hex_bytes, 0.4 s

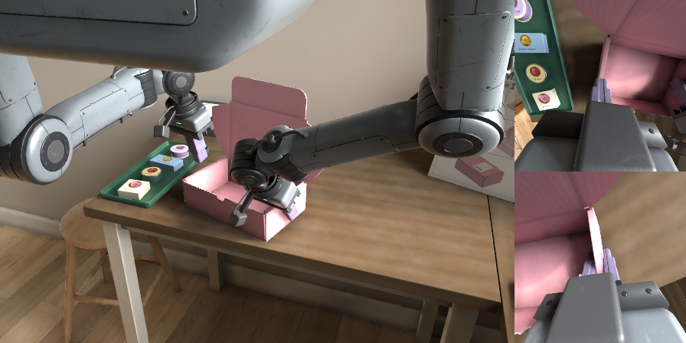R 59 536 809, 35 81 47, 80 1 -60, 15. L -136 459 927, 16 96 22, 80 0 -60, 0. Base. Camera 1289, 0 48 88, 100 1 0

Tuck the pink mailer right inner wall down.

79480E888800800800DA0800800800800800800FEB800800800
